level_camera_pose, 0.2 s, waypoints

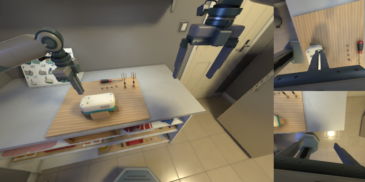R 225 206 314, 0 100 0, 100 0 0, 128. L -312 352 369, 0 100 0, -12 0 99, 8. Base. Camera 1401, 0 69 73, 100 0 0
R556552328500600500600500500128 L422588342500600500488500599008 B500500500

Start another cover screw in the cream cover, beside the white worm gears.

L422588342500600500484500599000
